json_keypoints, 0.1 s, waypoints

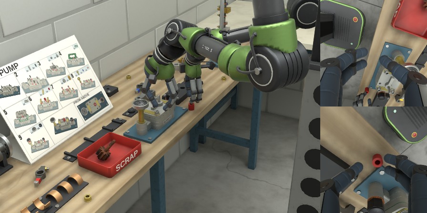R 386 -146 849, 0 0 -100, -74 67 -1, 36, tips 0 -27 145, 12 26 147, -12 26 147. L 344 139 962, 0 -1 -100, 98 18 0, 20, tips 0 19 146, 12 -18 147, -12 -18 147. Base. Camera -285 1150 1578, 47 -75 -47, -86 -52 -3
{"right": {"points": [385.7, -145.9, 969.5, 406.9, -165.2, 849.7, 365.6, -127.7, 849.3], "thumb": [0.0, -27.0, 145.4], "index": [11.5, 25.8, 146.5], "middle": [-11.5, 26.1, 146.6]}, "left": {"points": [344.0, 140.1, 1081.8, 363.6, 142.2, 961.7, 324.3, 135.0, 961.8], "thumb": [0.0, 18.8, 145.7], "index": [11.5, -18.3, 147.1], "middle": [-11.5, -18.3, 146.7]}, "base": [0.0, 0.0, 0.000]}

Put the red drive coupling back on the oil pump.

{"right": {"points": [384.8, -133.3, 964.6, 405.7, -151.7, 844.6, 364.5, -114.2, 844.6], "thumb": [0.0, -27.0, 145.3], "index": [11.5, 26.3, 146.5], "middle": [-11.5, 26.2, 146.5]}, "left": {"points": [282.0, 241.6, 1091.8, 298.3, 253.3, 971.8, 265.9, 229.5, 971.8], "thumb": [0.0, 18.7, 145.7], "index": [11.5, -19.1, 147.1], "middle": [-11.5, -18.1, 146.7]}, "base": [0.1, 0.3, 0.001]}
